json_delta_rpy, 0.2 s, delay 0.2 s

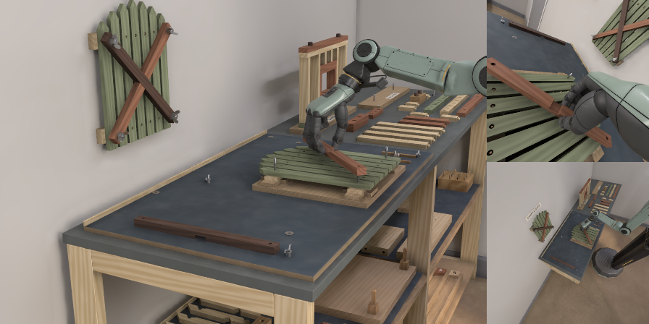R 528 12 94, -1 4 -100, 73 68 2, 19, tips 19 35 149, 30 73 149, 8 73 150, -13 51 68. Base. Camera -33 1626 580, 43 -86 -29, -90 -44 -2

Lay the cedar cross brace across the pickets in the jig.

{"arm": {"position": {"x": 0.1, "y": 0.0, "z": -1.9}, "grip": 0.04}}
